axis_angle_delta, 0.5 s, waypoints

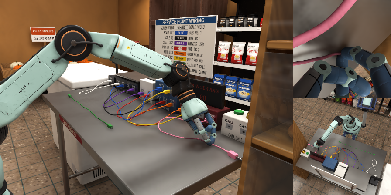R 589 -331 812, 10 -58 -81, 12 -80 59, 11, tips 0 28 101, 6 3 146, -5 3 146. Base. Camera 31 -738 1153, 57 77 -28, 81 -59 1

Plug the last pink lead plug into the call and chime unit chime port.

position: -2.8 1.4 -0.2; rotation: 0.01 0.04 1.00 9.8; gripper: 1.2; thumb: 0.0 0.1 0.1; index: -0.8 0.0 -0.2; middle: -0.4 0.1 -0.1
base: 0.0 0.0 0.0
